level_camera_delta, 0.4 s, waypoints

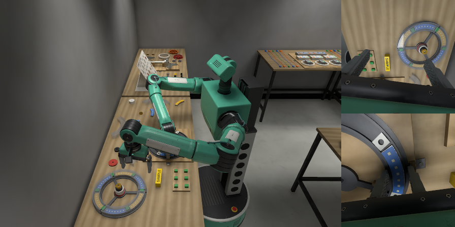R -25 1066 1046, 0 100 0, -1 0 -100, 39. L -156 765 671, 0 100 0, -98 0 22, 110. Base. Camera 1104, 0 58 82, 100 1 0

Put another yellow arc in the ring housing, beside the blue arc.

R500467507500501500500 L500500500 B500500500
